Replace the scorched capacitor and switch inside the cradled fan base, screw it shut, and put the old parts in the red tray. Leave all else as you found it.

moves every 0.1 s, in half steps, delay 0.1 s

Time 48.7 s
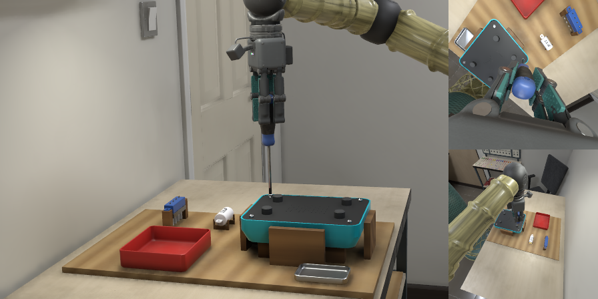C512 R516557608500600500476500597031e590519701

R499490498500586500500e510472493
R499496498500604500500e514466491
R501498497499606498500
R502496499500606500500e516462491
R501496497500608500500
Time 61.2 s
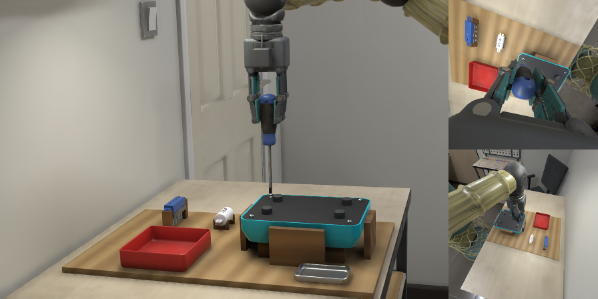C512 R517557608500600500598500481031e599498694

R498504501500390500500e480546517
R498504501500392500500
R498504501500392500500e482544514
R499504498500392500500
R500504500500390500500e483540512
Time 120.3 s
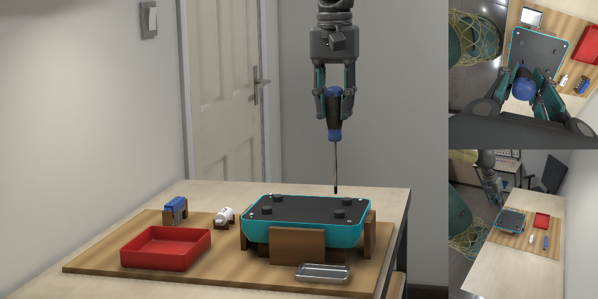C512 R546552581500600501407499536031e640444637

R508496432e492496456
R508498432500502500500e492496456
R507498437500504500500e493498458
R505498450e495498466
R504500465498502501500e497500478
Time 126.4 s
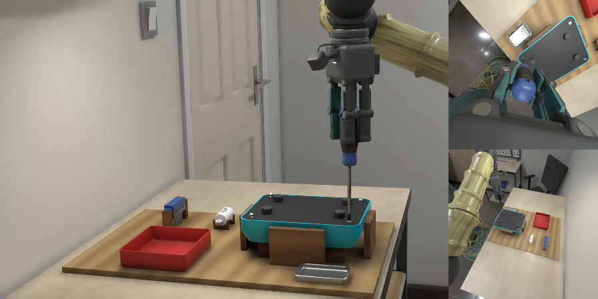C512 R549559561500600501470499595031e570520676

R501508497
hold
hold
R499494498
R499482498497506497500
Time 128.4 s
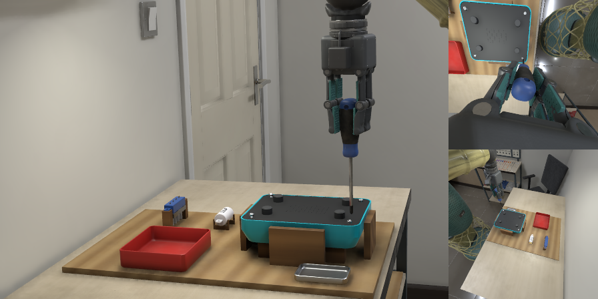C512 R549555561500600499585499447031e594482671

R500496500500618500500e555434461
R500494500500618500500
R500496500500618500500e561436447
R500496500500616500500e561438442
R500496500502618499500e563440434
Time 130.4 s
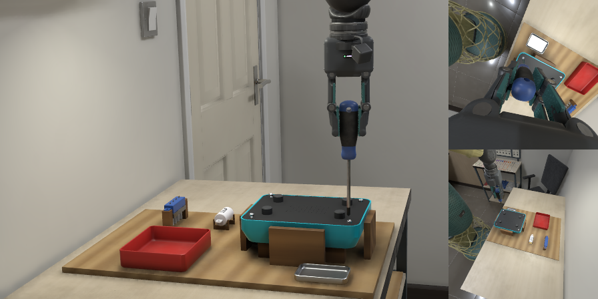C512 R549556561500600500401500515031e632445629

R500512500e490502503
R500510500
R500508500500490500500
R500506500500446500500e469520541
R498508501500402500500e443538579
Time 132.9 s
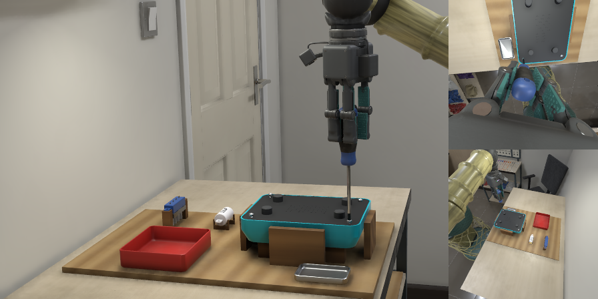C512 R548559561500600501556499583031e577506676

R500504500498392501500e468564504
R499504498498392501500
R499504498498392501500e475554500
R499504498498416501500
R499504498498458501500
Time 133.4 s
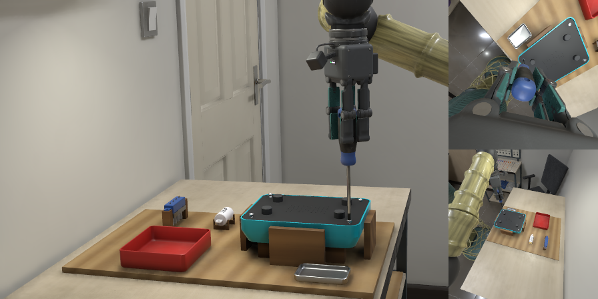C512 R548559561500600501470499595031e570520677

hold
hold
hold
R500492500
R500482500499504498500e513472500
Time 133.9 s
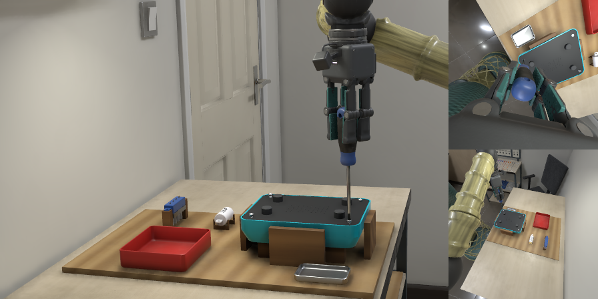C512 R548559561499600500452499588031e569523677

R502482499499530498500e528442502
R501490497500556500500e530440501
R501496497501568502500e525454500
R500498500500580500500
R500496500500594500500e528452497
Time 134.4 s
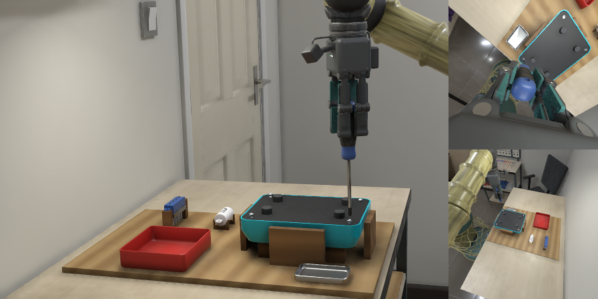C512 R548556561500600500493500600031e575512677

R500494500500606500500
R502496499500610500500e533442491
R500496500500610500500
R500498500499612498500e537442486
R499496498499614498500
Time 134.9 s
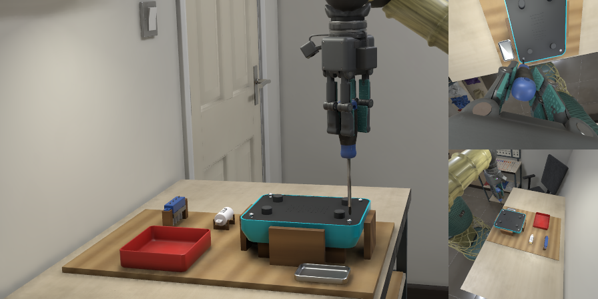C512 R548555561500600500580500560031e584496675

R499496498500612500500e541438478
R502496499502612499500e543440476
R502496499502614499500
R500496500500616500500e552434466
R502494499500618500500e554436464
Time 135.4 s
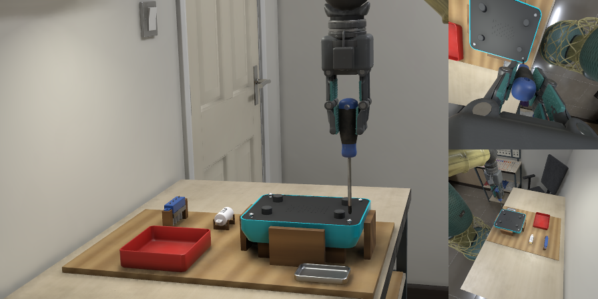C512 R548555561500600500590500457031e596479669

R502496499500616500500e554438458
R500496500500604500500e548446459
R500496500500592500500e534462468
R500498500502594499500e538460461
R500498500502606499500
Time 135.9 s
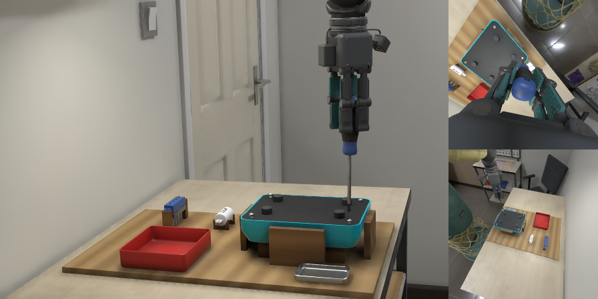C512 R548554561500600500514500401031e608464659

R501496497500614500500e562442432
R501494497500618500500
R501498502500618500500e566448418
R501496502500618500500
R500496500502618499500e567460403
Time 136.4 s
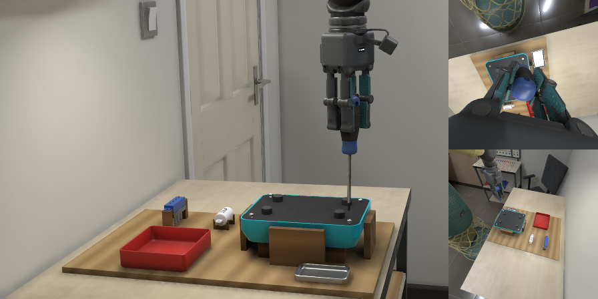C512 R549554561500600499419500442031e625450640

R499496498503616501500
R500498500501596502500e553476411
R500498500501550502500
R501498502
R499500503
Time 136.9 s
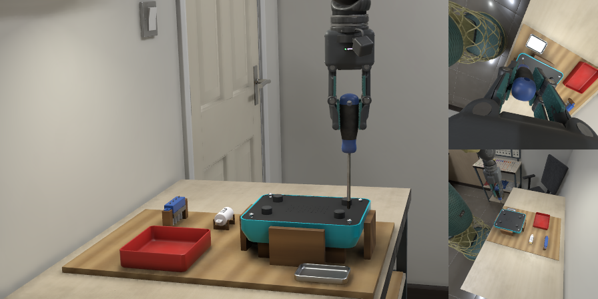C512 R549553560499600500401499515031e639442618

hold
R501502497
R500510500499500498500e486504515
R501518502e478508524
R501520502e478508524
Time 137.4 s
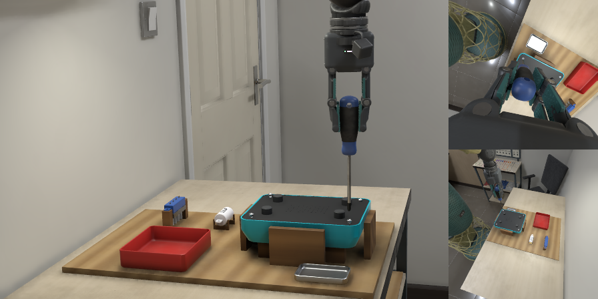C512 R549555560500600500401500515031e638443619

R502516499e481508521
R501514497e481508519
R500512500e481508521
R500508500e483506520
R500506500500478500500e474512536
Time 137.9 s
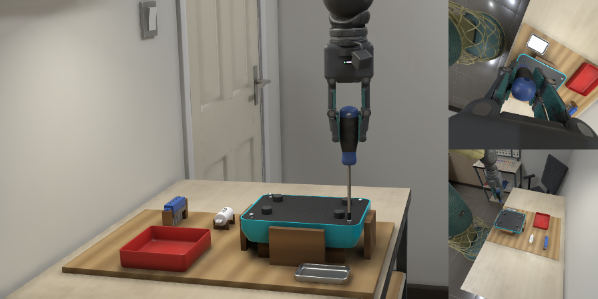C512 R549558561500600500401500515031e633445625

R502506499500432500500
R500506500499394498500e436542594
R499506503499382498500
R501506502499382498500e428558595
R502504499500382500500
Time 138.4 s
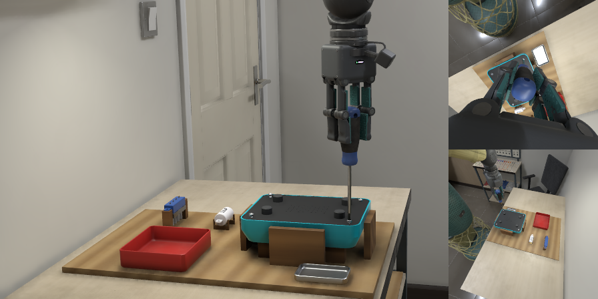C512 R549559561500600500419500441031e621452642

R502504499500386500500e435562573
R500504500497398499500e448552554
R498504501497408499500
R499504498498402501500
R499504498498390501500e448562548
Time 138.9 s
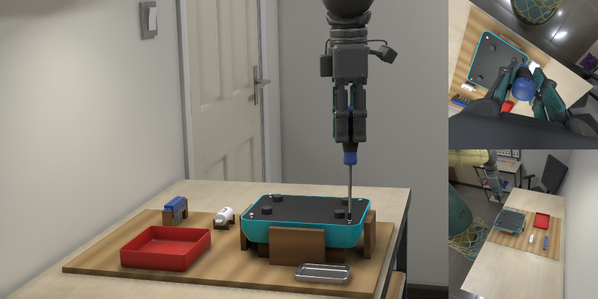C512 R549559561500600501504501400031e607466659

R500504500497384499500e443572550
R500504500497382499500e442576548
R500504500497384499500
R499504498497386499500e452570532
R499504498497386499500
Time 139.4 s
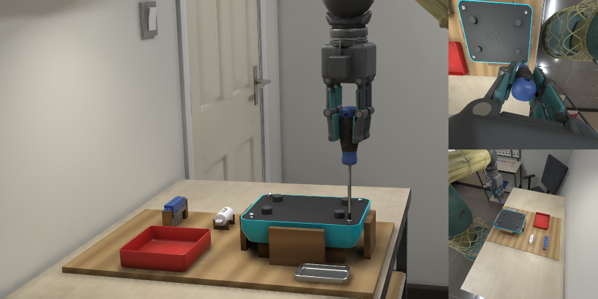C512 R548558561500600501590501457031e593482670

R499504498497386499500e453570524
R499504498497386499500
R499504498498386501500e459568515
R499504498498390501500
R499504498498392501500e465562509
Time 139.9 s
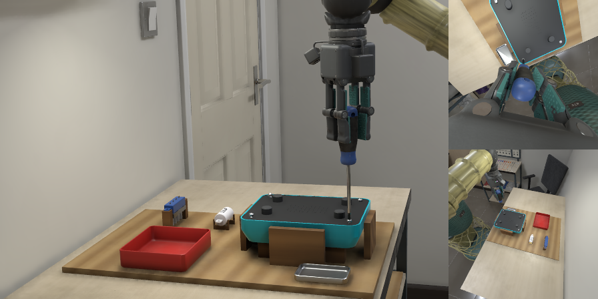C512 R548558561500600500581500558031e582500676

R499504498498390501500e465564507
R499504498498392501500
R499504498498392501500e470558505
R501504497498392501500e469562502
R501504497497394499500
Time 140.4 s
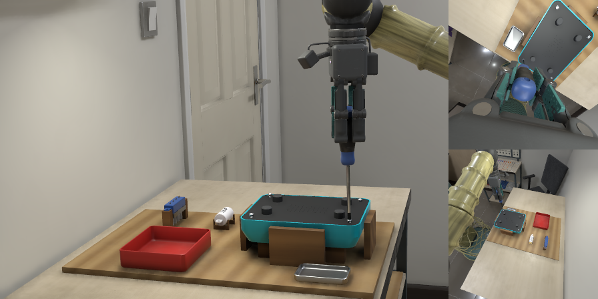C512 R548558561500600501493499600031e573515677

R501504497497430499500e484538501
R501504497498472501500
hold
hold
R501492497499500498500
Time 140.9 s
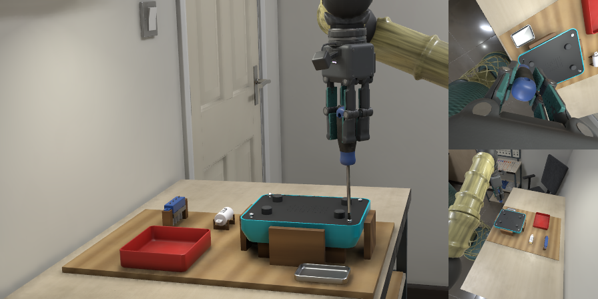C512 R548558561500600500453500588031e569522677

R501482497499508498500
R502482499500546500500e513472500
R502490499500586500500e521456501
R500496500500604500500e528446502
R500496500500606500500
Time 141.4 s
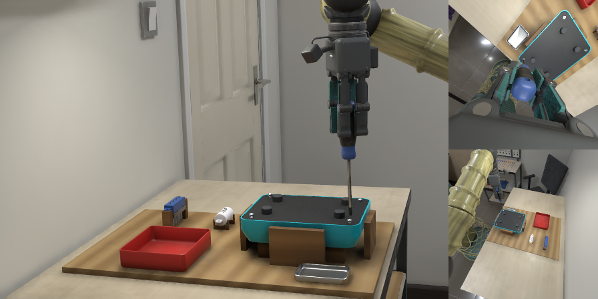C512 R548556561500600500494500600031e572517677

R502496499500608500500e531444498
R502496499500610500500
R500496500499614498500e535442491
R500496500499614498500
R500496500502612499500e537440486
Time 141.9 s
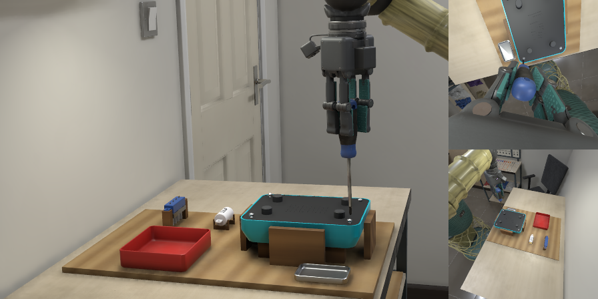C512 R548555561500600499583500555031e581501676

R501494497502612499500
R499496498500612500500e542440480
R500496500500612500500
R503498501500612500500e546438475
R502496499502616499500e547436468
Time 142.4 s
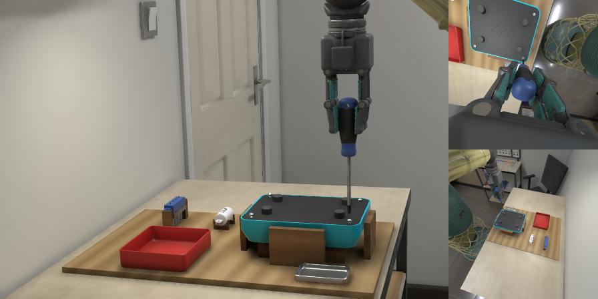C512 R548555561500600500594500465031e593484671

R501496497502618499500
R500496500500618500500e557434456
R502496499500618500500
R501496502500618500500e560438445
R500494500500618500500
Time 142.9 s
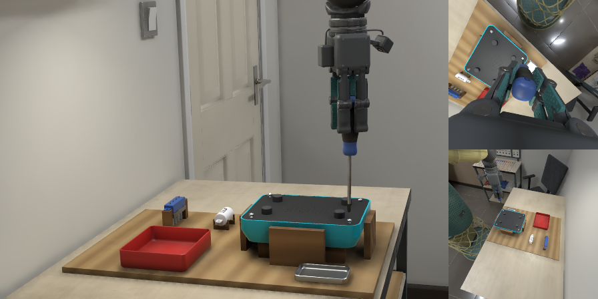C512 R548554561500600500499500400031e607466660

R500496500500618500500e564442431
R502496499502618499500e563444423
R500496500502618499500
R500496500500618500500e567452407
R502496499500616500500e564460406
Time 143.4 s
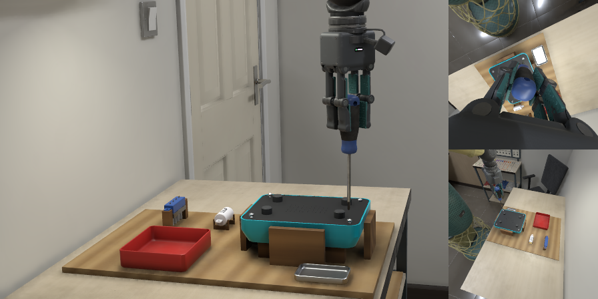C512 R548553561500600500409500457031e625450640

R500496500502602499500e557470410
R500498500503558501500
R500500500501518502500
hold
hold
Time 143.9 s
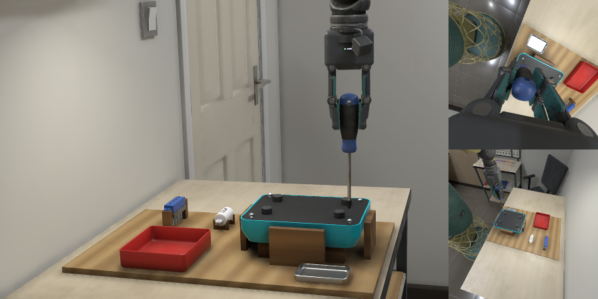C512 R549553560500600500401500516031e637443623

R499508498e487504511
R499514496e476508516
R499518498e476510518
R500518500e478510517
R502516499
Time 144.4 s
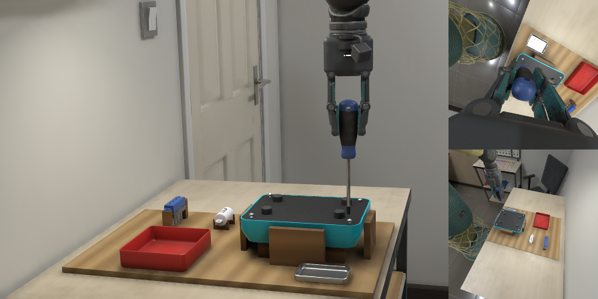C512 R548556560500600500401500515031e633445626

R499512498
R499510498
R500508500500492500500
R502506499500450500500e470516545
R502506499500406500500
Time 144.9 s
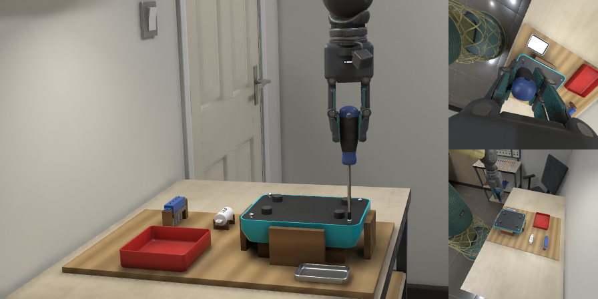C512 R549558560500600500401500513031e631445627

R499506503499384498500e433548597
R499506503499382498500e427558599
R501504502498380501500
R502504499498382501500e435560580
R502504499498394501500
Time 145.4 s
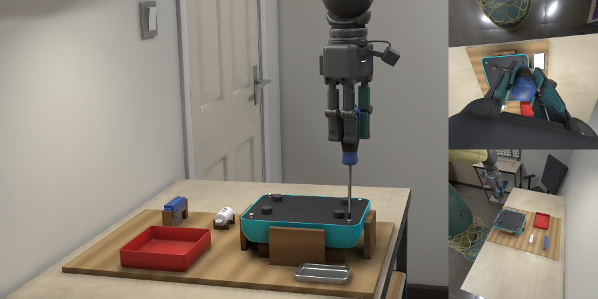C512 R549558561500600500436500423031e615457650

R498504501498406501500e460544546
R500504500498404501500
R500504500498394501500e451558549
R498504501497384499500
R499504503497382499500e443574550
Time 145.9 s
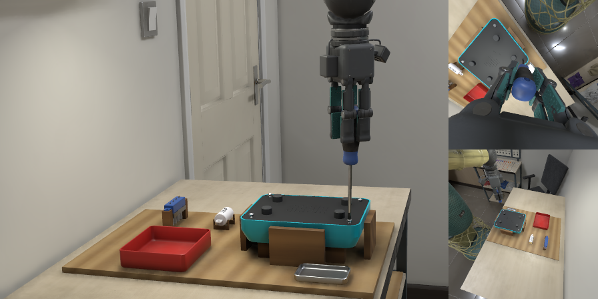C512 R549558561500600501537501407031e602470663

R498504501497382499500
R500504500498384501500e450572535
R499504498497386499500
R498504501497388499500e454570527
R500504500497386499500
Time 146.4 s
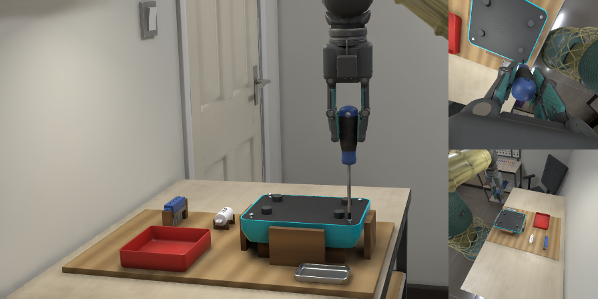C512 R548558561500600501598500479031e589488673

R499504498498386501500e457568518
R499504498498386501500
R499504498498388501500e464564512
R500504500498390501500
R500504500498390501500e466564507
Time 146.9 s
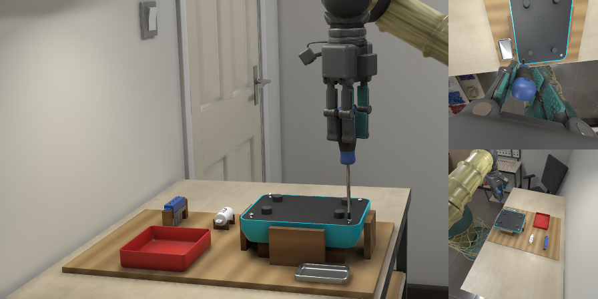C512 R548558561500600501566500575031e579505677

R499504498498390501500
R499504498499392498500e469560502
R499504498500392500500
R500504500498412501500e479546499
R500504500498454501500
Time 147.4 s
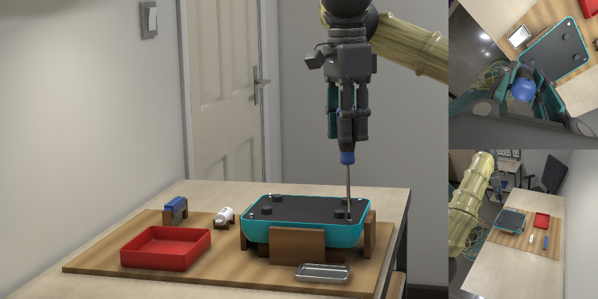C512 R548558561500600500471500596031e571519677

hold
hold
R501492497502500499500
R502480499502508499500
R502482499500544500500e512472498
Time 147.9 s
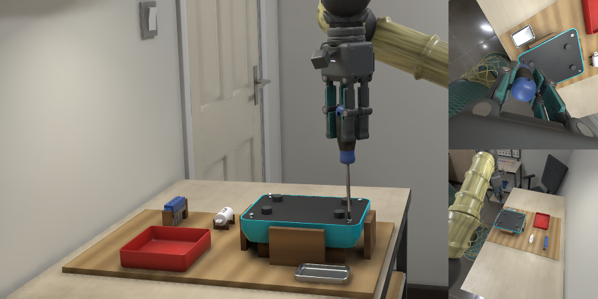C512 R548557561500600500453500588031e570522677

R502490499500584500500e520460502
R499496498499604498500e525450500
R499496498500608500500
R502496499502608499500e533442498
R502496499500608500500
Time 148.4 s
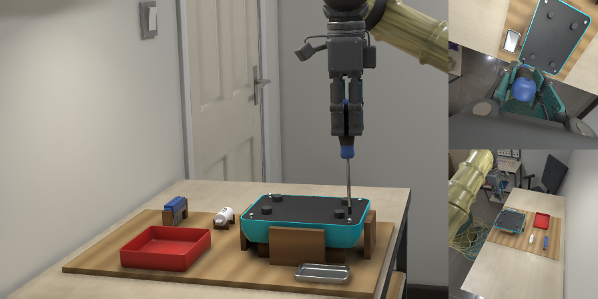C512 R548556561500600500524500597031e575510677

R500496500500610500500e534446493
R500496500500612500500
R501496497500612500500e538440488
R501496497500612500500
R500496500502612499500e540440481
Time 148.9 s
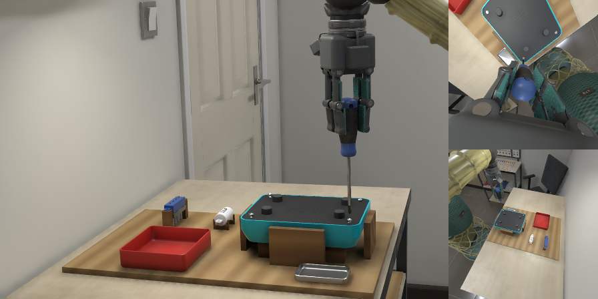C512 R548555561500600500598500519031e585494675

R500496500501612497500
R500496500500612500500e546438475
R502496499500614500500
R502496499500618500500e554434464
R499496498500620500500
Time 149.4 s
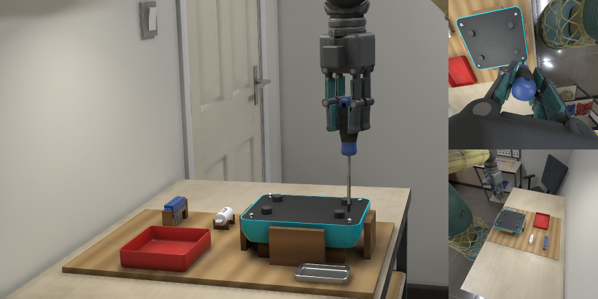C512 R548554561500600500572500430031e598477668

R499496498502618499500e556436451
R502496499502618499500
R502496499500618500500e562438438
R502496499500618500500
R500496500500616500500e564444425
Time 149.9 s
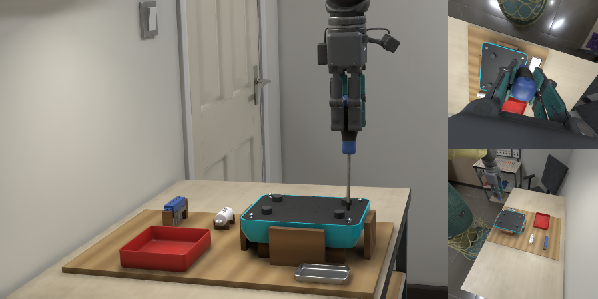C512 R548553561500600500458500409031e614459654

R499496498502618499500e564448418
R500496500502618499500
R500496500500618500500e567458403
R502496499501606502500
R500498500503562501500e536482442
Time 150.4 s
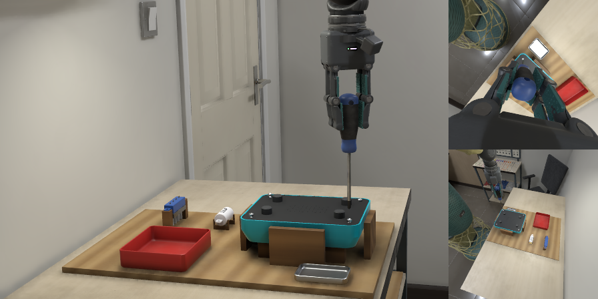C512 R548553560500600499400500497031e631446631

R500498500502520499500
hold
hold
R501508497e493504511
R501516497e487506517
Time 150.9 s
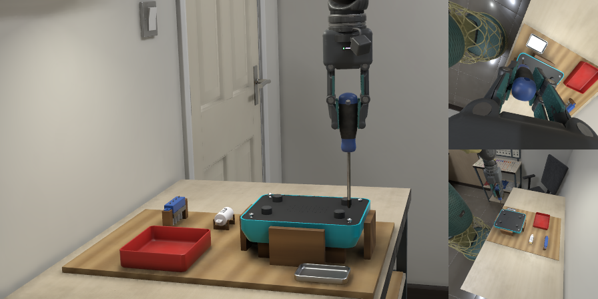C512 R548553561501600500401501515031e636443623

R500520500e481506521
R501518502498500501500e481506521
R502516499e487506513
R502512499e492504502
R500508500e495502497
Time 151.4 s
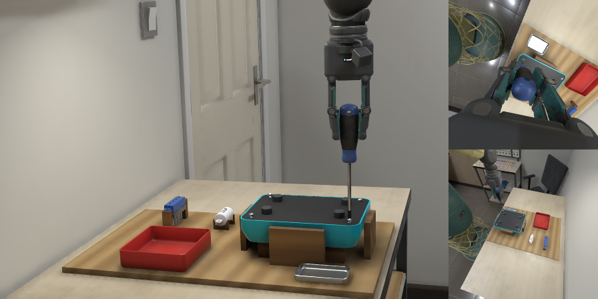C512 R549558561500600499401500515031e632445627

R500506500500492500500e491502505
R502506499500450500500e469516541
R502506499500406500500e446534580
R501506502499386498500e433548597
R499506503499380498500e428556597
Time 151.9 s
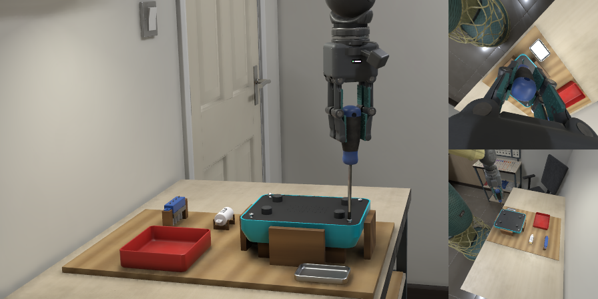C512 R549558560499600500402499479031e626448636

R500504500499380498500e429560588
R502504499500382500500e433564580
R501504502498394501500
R501504502497404499500e460544546
R500504500497404499500
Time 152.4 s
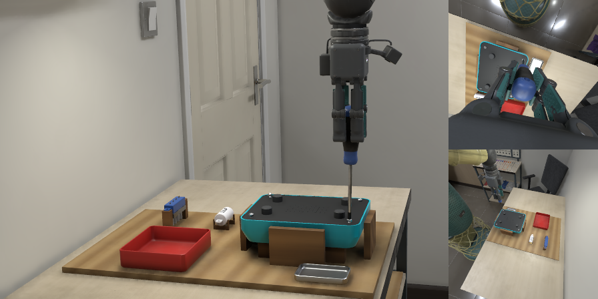C512 R549558561500600500480500402031e609463657

R499504498500394500500e450556548
R498504501498384501500
R499504503497380499500e441574553
R499504503497382499500
R497504499497384499500e449574537
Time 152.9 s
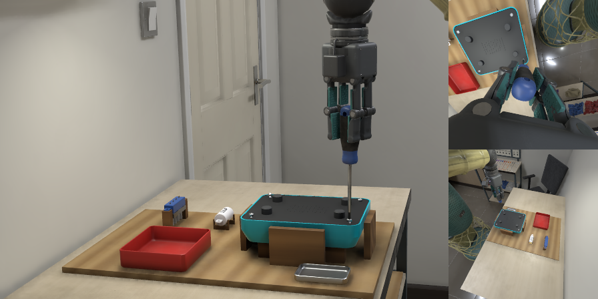C512 R549558561499600501574501432031e597477668

R497504499497386499500e450574533
R500504500497386499500e452572528
R500504500497386499500
R499504498500386500500e459566517
R499504498500388500500
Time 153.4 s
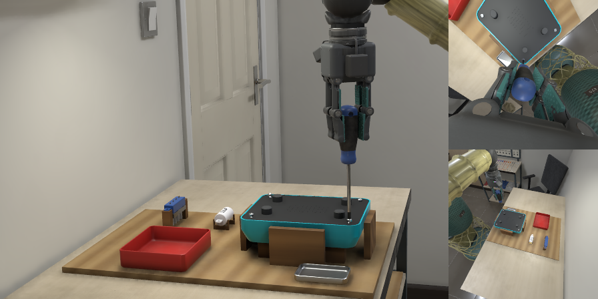C512 R548558562500600500595500532031e585495675

R498504501497390499500e464564512
R500504500497390499500e464566512
R500504500498390501500e466564507
R499504498500390500500e468560504
R499504498500392500500
